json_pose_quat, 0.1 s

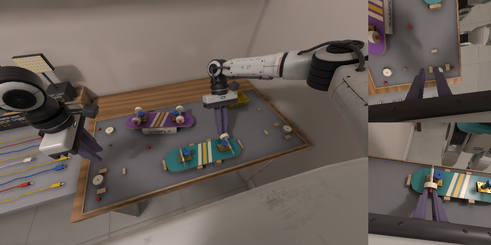R 407 -268 872, -57 1 -82, 1 100 0, 12. L 400 200 945, 0 0 -100, -100 0 0, 26. Base. Camera 143 -21 1348, 59 -17 -79, -28 -96 0
{"right": {"position": [0.407, -0.268, 0.872], "rotation": [0.296, -0.006, -0.955, -0.003], "gripper": 0.012}, "left": {"position": [0.400, 0.200, 0.945], "rotation": [0.000, -0.707, 0.707, 0.001], "gripper": 0.026}, "base": [0.000, 0.000, 0.000]}

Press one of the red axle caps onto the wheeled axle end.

{"right": {"position": [0.406, -0.268, 0.872], "rotation": [0.301, -0.006, -0.954, -0.004], "gripper": 0.000}, "left": {"rotation": [0.001, -0.708, 0.707, 0.001]}}
